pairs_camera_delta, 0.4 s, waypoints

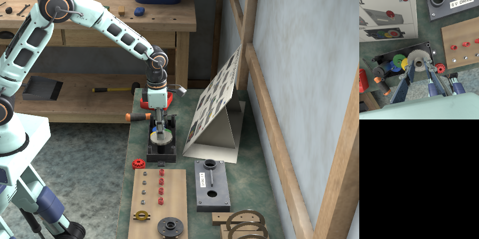R -66 40 1644, 4 83 56, 1 56 -83, 29. Base. Camera 1051, 3 -83 -56

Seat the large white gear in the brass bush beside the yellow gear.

position x=+2 y=+3 z=+2 rotation rx=-0.2 ry=-2.4 rz=+3.5 grip=-28 | base forward=+0 left=+0 turn_left=+0.0
